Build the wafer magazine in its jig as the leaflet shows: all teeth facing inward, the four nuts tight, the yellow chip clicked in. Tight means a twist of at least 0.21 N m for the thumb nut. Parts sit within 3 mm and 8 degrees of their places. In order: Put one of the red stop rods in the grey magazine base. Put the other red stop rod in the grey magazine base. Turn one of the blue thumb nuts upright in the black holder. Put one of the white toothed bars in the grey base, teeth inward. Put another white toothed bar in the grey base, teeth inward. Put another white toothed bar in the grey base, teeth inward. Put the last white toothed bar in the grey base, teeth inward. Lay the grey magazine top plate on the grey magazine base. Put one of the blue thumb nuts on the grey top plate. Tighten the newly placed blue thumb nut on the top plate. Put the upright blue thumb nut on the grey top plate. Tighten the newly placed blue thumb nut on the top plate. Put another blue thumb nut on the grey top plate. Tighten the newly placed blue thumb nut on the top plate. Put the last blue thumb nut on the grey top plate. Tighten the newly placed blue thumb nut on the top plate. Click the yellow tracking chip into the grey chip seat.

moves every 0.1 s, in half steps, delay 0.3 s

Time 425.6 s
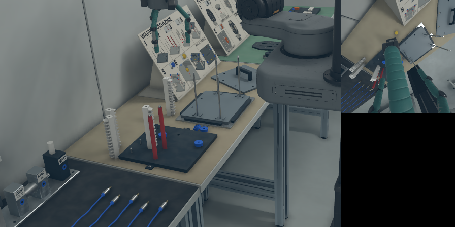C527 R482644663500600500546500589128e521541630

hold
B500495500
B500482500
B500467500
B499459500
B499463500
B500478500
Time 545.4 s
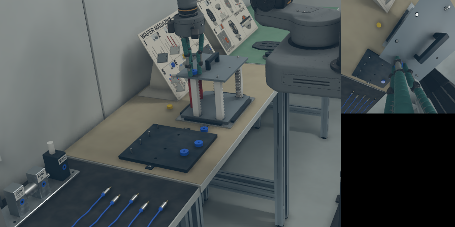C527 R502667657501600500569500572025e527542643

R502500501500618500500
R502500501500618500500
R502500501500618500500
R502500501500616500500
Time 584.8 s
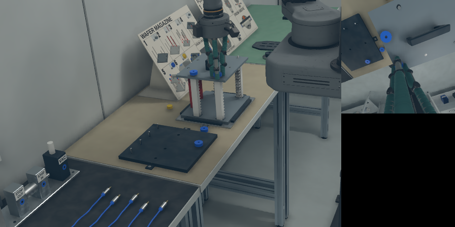C527 R522667647500600500522500597025e546540641

R500500500500620500500
R500500500500618500500
R498500499500620500500
R498500499500620500500
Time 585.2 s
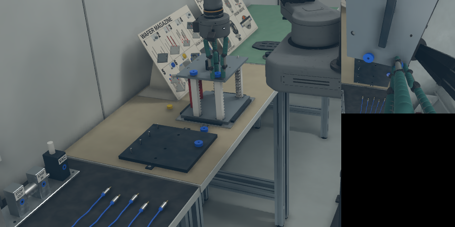C527 R522667647500600500590500544025e546540641

R497500501500618500500
R497500501500618500500
R497500501500618500500
R497500501500618500500e503500499
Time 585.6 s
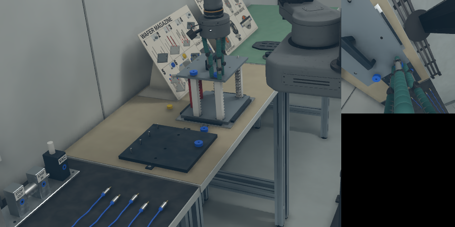C527 R523667647500600500590500457025e545539641

R497500501500610500510
R497500501500568500500
R497500501500524500500
R500500500
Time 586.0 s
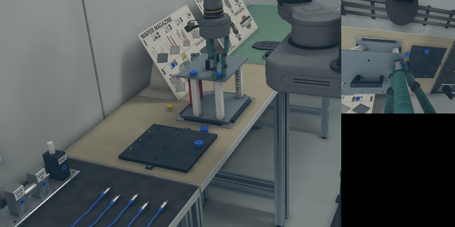C527 R523667647500600500524500403025e545539641

R502500501500492500500
R502500501500450500500
R500500500500404500500
R500500500500384500500
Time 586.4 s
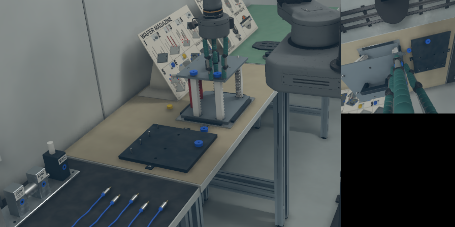C527 R522667647500600500504500400035e545539641

R500500500500382500500
R501500498500382500500
R501500498500382500500
R500500500500382500500
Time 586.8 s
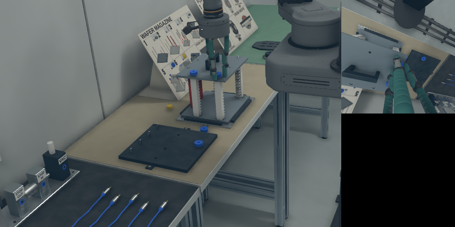C527 R522667647500600500567500426035e545539641

R500500500500382500500
R500500500500380500500
R500500500500382500500
R500500500500382500500
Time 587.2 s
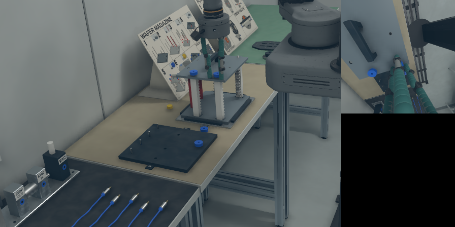C527 R522667647500600500600500506035e545539641

R500500500500382500500
R499500502500380500500
R499500502500380500500
R500500500501382498500
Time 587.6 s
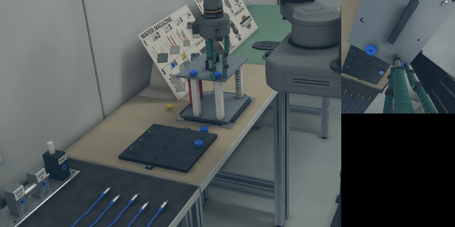C527 R522667647500600500558500581035e546540641

R500500500501382498500e508506498
R500500500500384500500
R503500499500384500500
R500500500500382500500
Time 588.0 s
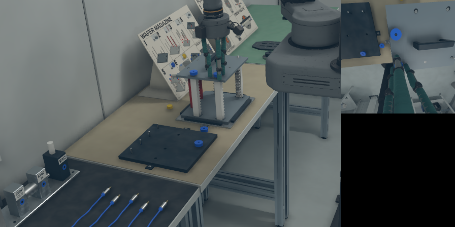C527 R522667647500600500472500596035e546540641

R497500501498380499500
R500500500498382499500
R502500501500382500500
R502500501502382501500
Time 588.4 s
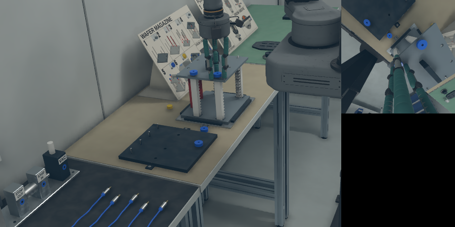C527 R522667647500600500408500539035e547540641

R500500500500388500500
R498500499500430500500
hold
hold
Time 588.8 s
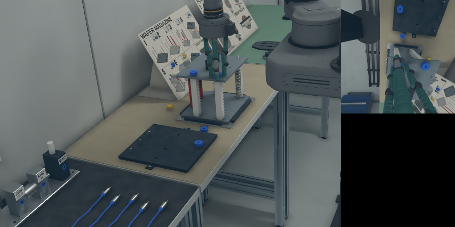C527 R522667647500600500412500453035e547540641

R503500499500500500500
hold
R500500500
R499500502500500500483
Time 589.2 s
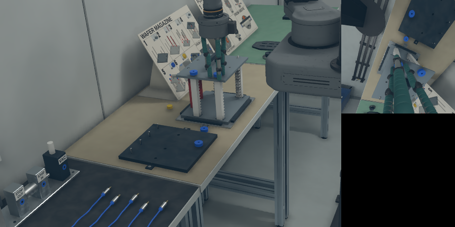C527 R522667647500600500423500436035e547540641

hold
R500500500
hold
hold
hold
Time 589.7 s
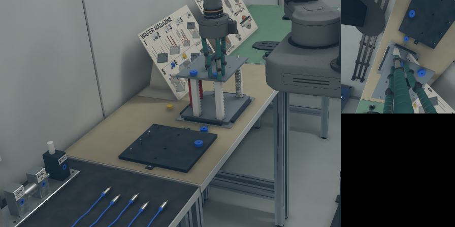C527 R522667647500600500423500436031e547540641

hold
R500500500500502500490
R500500500500510500500
R500500500500550500500
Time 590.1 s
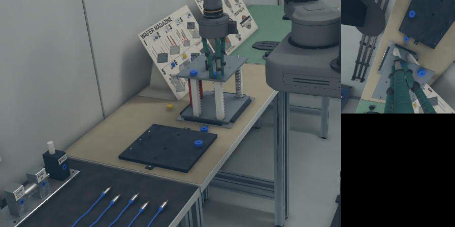C527 R522667647500600500423500436025e547540641

R500500500500592500500
R500500500500614500500e503502499
R500500500500618500500
R500500500500618500500
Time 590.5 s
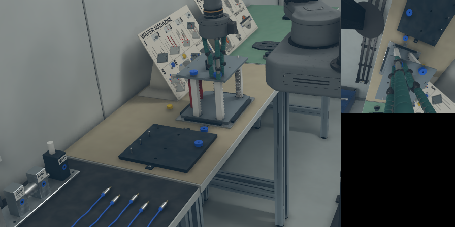C527 R522667647500600500414500449025e547540641

R500500500500616500500
R500500500500620500500
R498500499500618500500
R498500499500616500500
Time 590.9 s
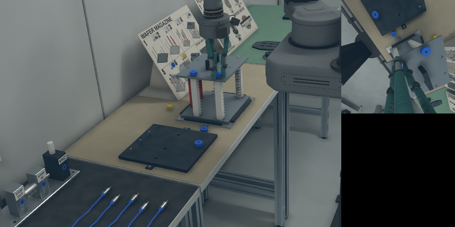C527 R522667647500600500406500533025e547540641

R497500501500618500500
R497500501500618500500e507502500
R497500501500618500500
R497500501500620500500
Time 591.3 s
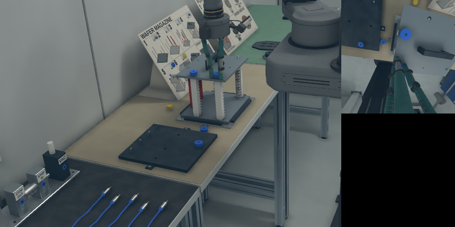C527 R523667647500600500467500595025e546540641

R497500501500618500500
R499500502500618500500
R499500502500618500500
R499500502500618500500
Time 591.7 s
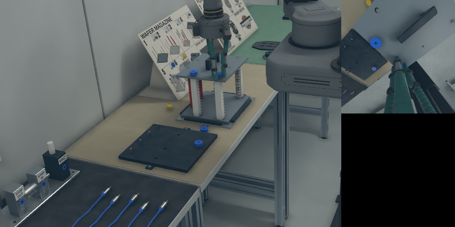C527 R523667647501600500553500585025e546540641

R499500502500618500500
R499500502500618500500
R499500502500618500500
R499500502500620500500
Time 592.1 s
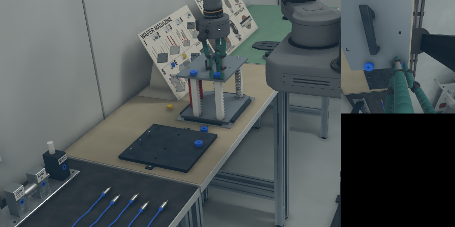C527 R522667647501600500599499512025e546540641

R499500502500620500500
R499500502500620500500
R501500503500610500510e502500501
R501500503500568500500
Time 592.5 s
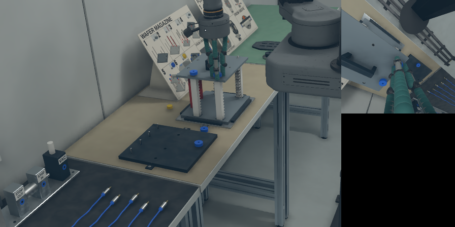C527 R522668647500600500572499430025e545539641

R502500501500524500500
hold
R499500497501492498500
R499500497501450498500
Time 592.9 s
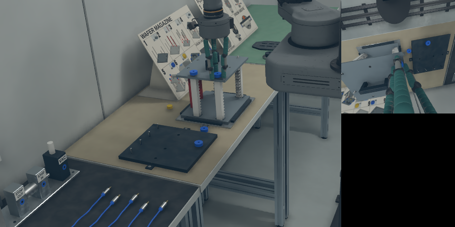C527 R522667647500600500506500400033e545539641

R500500500500404500500
R502500501500386500500
R500500500500382500500
R500500500498382499500
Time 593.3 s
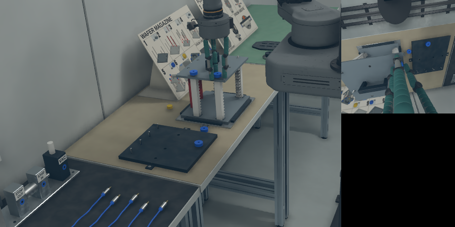C527 R522667647501600500519500402035e544539641

R500500500498382499500
R500500500500384500500e510504499
R500500500500382500500
R502500501500380500500
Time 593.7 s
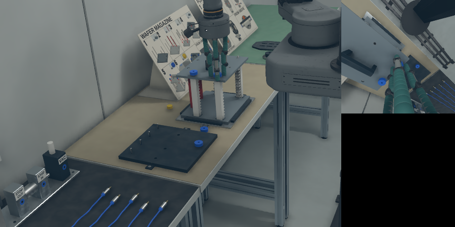C527 R522667647501600500588499453035e544539641

R500500500500382500500
R498500499498384499500
R500500500498382499500
R500500500500382500500
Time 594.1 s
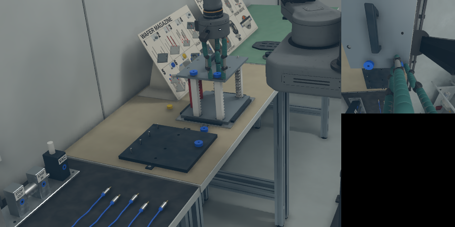C527 R522667647501600500592499539035e546540641

R500500500500382500500
R500500500500382500500
R500500500500384500500
R500500500500380500500e507504500
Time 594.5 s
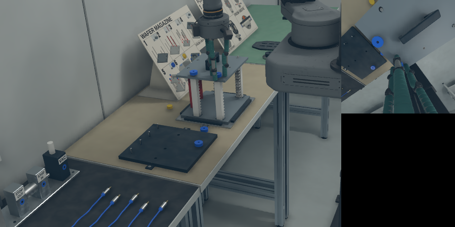C527 R522668647500600500528500596035e546540641

R500500500498382499500
R502500501498384499500
R499500502500384500500
R500500500502382501500
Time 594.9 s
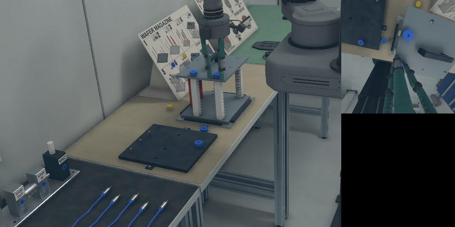C527 R522668647500600500442500581035e547540641

R500500500500388500500
R500500500500432500500
R500500500500476500500
hold
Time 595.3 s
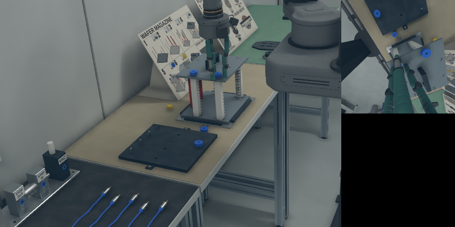C527 R522668647500600500400500506035e547540641

hold
R500500500500502500465
hold
hold
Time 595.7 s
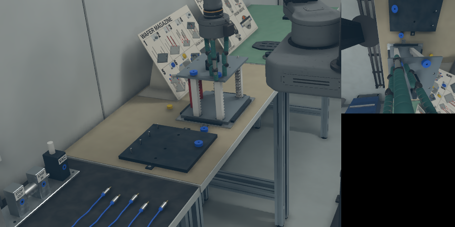C527 R522668647500600500403500475035e547540641

hold
hold
hold
hold
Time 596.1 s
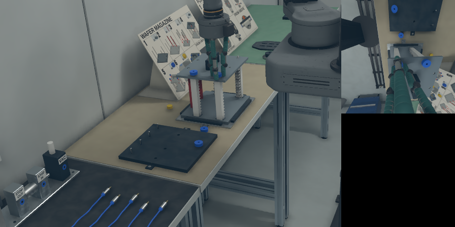C527 R522667647500600500403500476026e547540641

hold
R500500500500508500500
R500500500500548500500
R500500500500592500500
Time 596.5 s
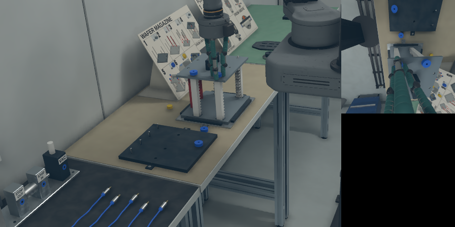C527 R522668647500600500403500476025e547540641

R500500500500612500500
R500500500500616500500e500502500
R500500500500616500500
R500500500500616500500
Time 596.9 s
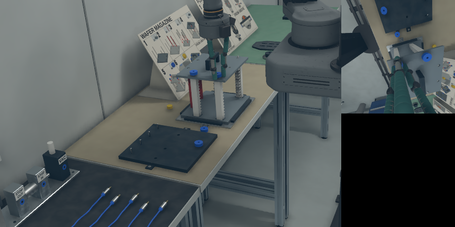C527 R522668647500600500401500511025e547540641

R498500499500616500500
R498500499500616500500e501500498
R497500501500616500500
R497500501500616500500
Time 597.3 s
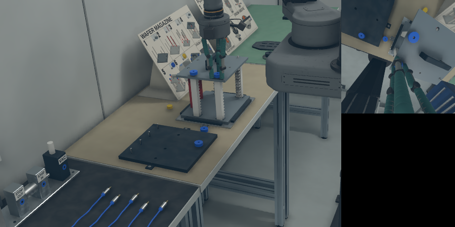C527 R523668647500600500445500583025e546540641

R497500501500616500500
R497500501500618500500
R497500501500616500500
R497500501500616500500e500500500
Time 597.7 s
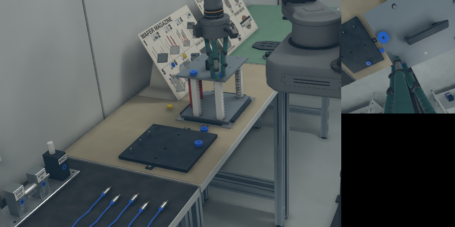C527 R523668647500600500529500596025e546540641

R499500502500614500500
R499500502500614500500
R499500502500608500500
R499500502500598500500
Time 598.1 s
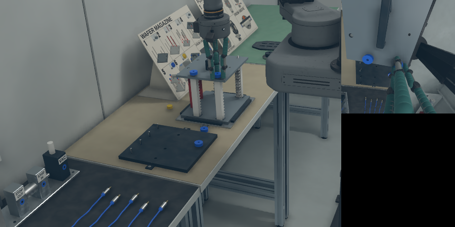C527 R523668647500600500592500539025e545540641

R499500502500584500500
R499500502500570500500
R499500502500554500500
R499500502500542500500e504502500
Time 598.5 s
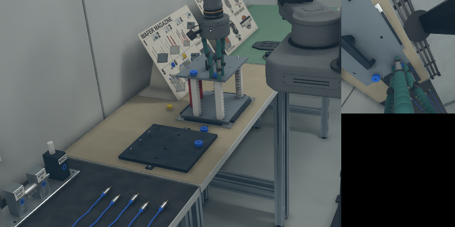C527 R522668647500600500592500461025e545540641

R501500503500524500500
hold
R501500503500502500500
hold
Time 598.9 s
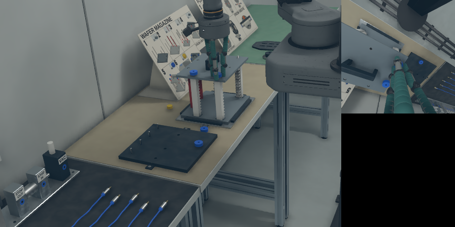C527 R522668647501600500567500426025e545540641

R501500503500504500500
R501500503500526500500
R501500503500550500500
R501500503500556500500
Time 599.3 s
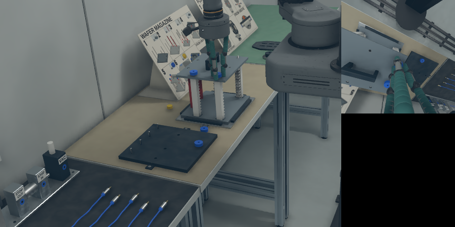C527 R522668647501600500564500423025e545540641

R501500503500550500500
R501500503500540500500
R501500503500530500500
R501500503500518500500
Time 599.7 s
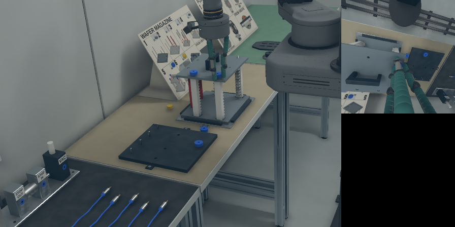C527 R522668647501600500540500408025e544540641

hold
hold
R501500503500502500515
hold
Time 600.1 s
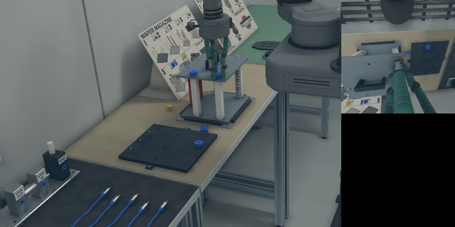C527 R522668647500600500519500402025e544539641

hold
hold
R501500498
hold
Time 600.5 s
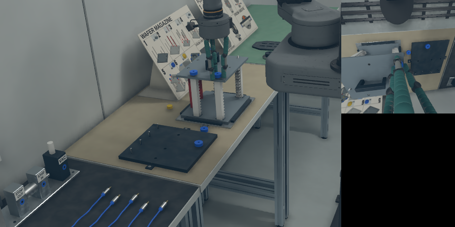C527 R522668647500600500518500402033e544539641

hold
hold
R500488500
R498474499500498500500
R495464492500480500500
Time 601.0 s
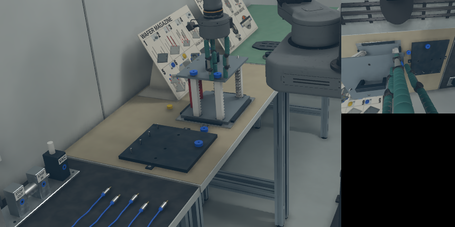C527 R522668647500600500518500402040e544539641

R492464483500458500500
R485478467500444500500
R477494454500440500503
R471512441501438498500
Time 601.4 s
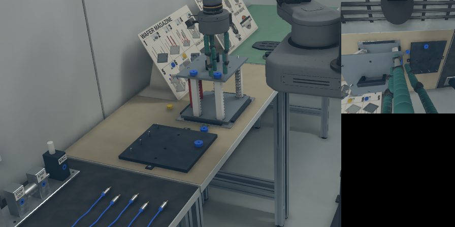C527 R522663647500600500524500403040e548536639

R468524435500438500505
R466530431498440499500
R466534431498440499500
R464536430499438502500
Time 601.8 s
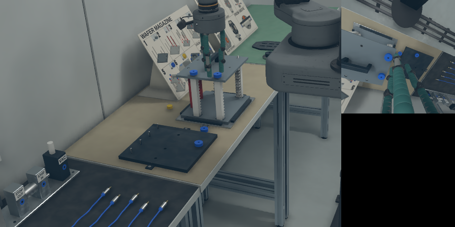C527 R517661637500600500564500423043e546535633

R464538430499438502503e454530454
R468540435499438502500
R474546443499440502500
R477552454499440502500
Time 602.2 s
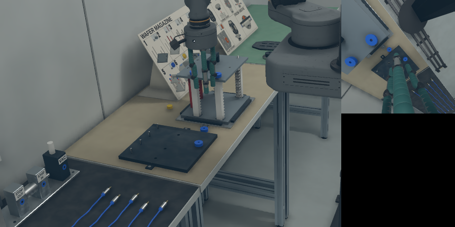C527 R510668622501600500592499460046e533540624

R482560465498438499500
R487566475498438499500
R492572483499440502500
R496572491499444502500
